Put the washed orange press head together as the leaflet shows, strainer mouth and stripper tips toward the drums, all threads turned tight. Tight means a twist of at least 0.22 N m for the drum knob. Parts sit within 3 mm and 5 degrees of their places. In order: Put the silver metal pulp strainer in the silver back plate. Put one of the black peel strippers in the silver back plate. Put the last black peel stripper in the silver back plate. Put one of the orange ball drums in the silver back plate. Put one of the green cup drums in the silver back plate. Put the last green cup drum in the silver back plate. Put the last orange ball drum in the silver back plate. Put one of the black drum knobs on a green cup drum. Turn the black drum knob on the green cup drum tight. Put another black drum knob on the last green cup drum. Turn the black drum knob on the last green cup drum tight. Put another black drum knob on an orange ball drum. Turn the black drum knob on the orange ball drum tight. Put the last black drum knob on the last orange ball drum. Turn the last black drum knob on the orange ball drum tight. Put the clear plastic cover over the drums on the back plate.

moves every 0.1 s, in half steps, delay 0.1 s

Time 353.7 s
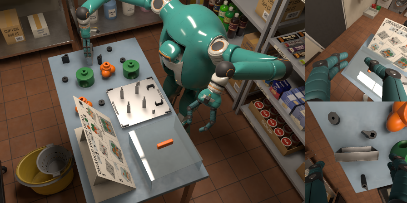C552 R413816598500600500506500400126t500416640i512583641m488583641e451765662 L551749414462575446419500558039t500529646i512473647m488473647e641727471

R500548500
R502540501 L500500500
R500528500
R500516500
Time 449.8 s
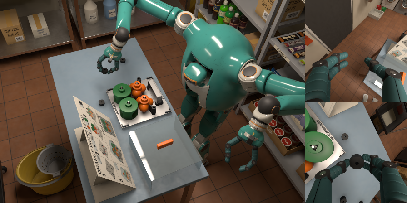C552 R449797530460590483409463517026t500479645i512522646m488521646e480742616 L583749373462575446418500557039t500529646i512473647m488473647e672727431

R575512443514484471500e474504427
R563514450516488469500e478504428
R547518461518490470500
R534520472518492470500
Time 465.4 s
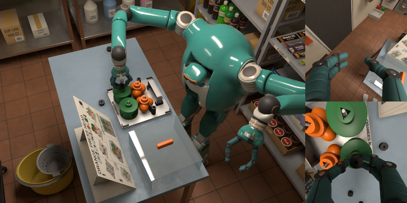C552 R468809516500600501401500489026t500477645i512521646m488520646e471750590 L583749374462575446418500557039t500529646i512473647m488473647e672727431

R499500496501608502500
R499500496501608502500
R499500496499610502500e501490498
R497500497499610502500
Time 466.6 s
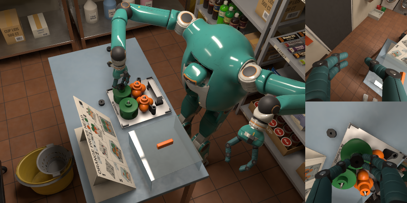C552 R468810515501600501568499573026t500479645i512522647m488521646e472746589 L583749374462575446418500557039t500529646i512473647m488473647e672727431

R498500499501610502500
R500500500501610502500
R500500500501610502500e502488499
R500500500500608500500
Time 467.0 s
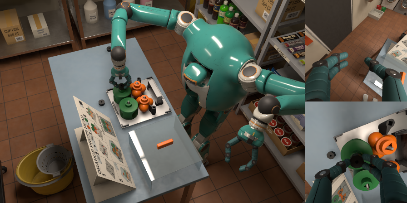C552 R468810516500600501600500500026t500478645i512522647m488521646e472746589 L583749374462575446418500557039t500529646i512473647m488473647e672727431

R500500500500608500500
R500502500501610502500
R501500498501610502500
R501500498501602502500
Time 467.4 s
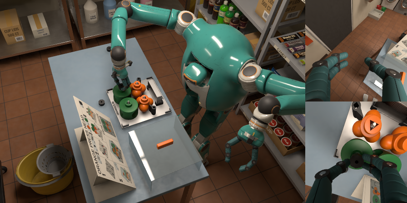C552 R468810516500600501569501427026t500478645i512522646m488520646e472744589 L583749374462575446418500557039t500529646i512473647m488473647e672727431

R501500498500564500500
R501500498500524500500
hold
hold
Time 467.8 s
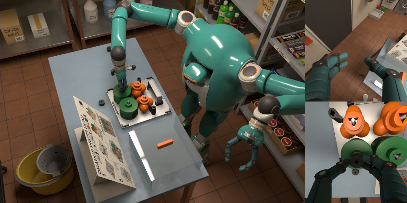C552 R468810516500600501535501406026t500478645i512521646m488520646e472743589 L583749374462575446418500557039t500529646i512473647m488473647e672727431

R501500498500500500500t500510497i500491497m500494498
R501500498500502500500t500503499i500497499m500498499
R501500498500500500500t500499500i500501500m500501500
R501500498500496500500t500498500i500502500m500502500
R500500500498486499500t500497500i500504500m500504500
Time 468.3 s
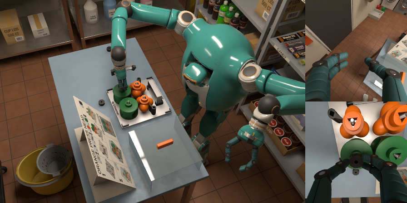C552 R468810516500600501535501406028t500476646i512522646m488520646e472743589 L583749374462575446418500557039t500529646i512473647m488473647e672727431

R500500500498474499500t500497500i500505500m500505500e500494500
R498500499501442498500t500496499i500505500m500506500
R498500499501408498500
R500500500499392498500t500498500m500503501
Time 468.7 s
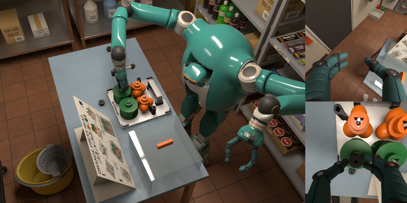C552 R468810516501600501556500417036t500472646i512527646m488525646e472743589 L583749373462575446418500557039t500529646i512473647m488473647e672727431

R500502500499388498500
R500500500499388498500
R500500500501388498500
R501500498498388499500e501500498
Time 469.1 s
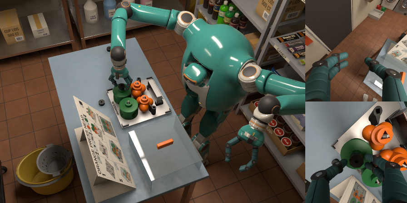C552 R468810516501600501599499484041t500470646i512528646m488528647e472745589 L583749374462575446418500557039t500529646i512473647m488473647e672727431

R501502498498390499500
R500500500499390498500
R500500500501388498500
R500500500499388498500
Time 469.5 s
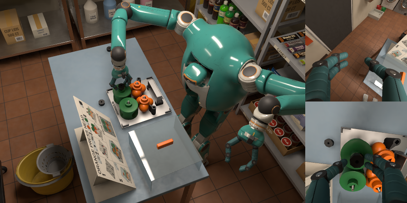C552 R468810515501600501578499562041t500470646i512528646m488528647e472746589 L583749373462575446418500557039t500529646i512473647m488473647e672727431

R500500500499388498500
R500500500499388498500e500500500
R502500499499388498500
R502500501498388499500
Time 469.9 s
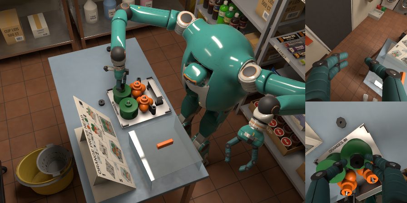C552 R468810515501600501506499600041t500470646i512528646m488528647e472747589 L583749373462575446418500557039t500529646i512473647m488473647e672727431

R502500501498388499500
R500500500499390498500
R500500500501390498500
R500500500501388498500
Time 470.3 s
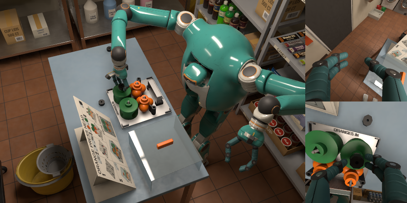C552 R468810515501600500431500572041t500470646i512528646m488528647e471749590 L583749373462575446418500557039t500529646i512473647m488473647e672727431

R502500501499388498500e499498502
R499500502499388498500
R499500502499390498500
R500500500499388498500
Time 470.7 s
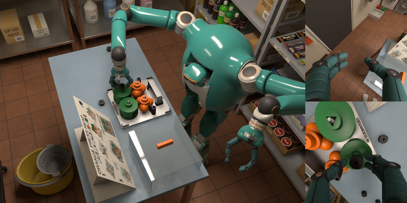C552 R468810516501600501400501497041t500470646i512528646m488528647e471749590 L583749373462575446418500557039t500529646i512473647m488473647e672727431

R500500500499388498500
R500500500498388499500
R500500500498396499500e502500501
R499500502501436498500
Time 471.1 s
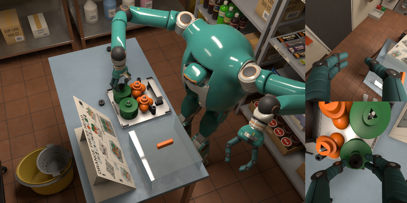C552 R468810516500600500435501424041t500470646i512528646m488528647e471751590 L583749373462575446418500557039t500529646i512473647m488473647e672727431

R500500500500476500500
R500504500
hold
hold
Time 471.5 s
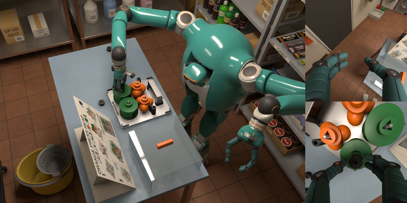C552 R468810516500600500460501408041t500470646i512528646m488528647e471751590 L583749373462575446418500557039t500529646i512473647m488473647e672727431

hold
R500498500
hold
hold
hold
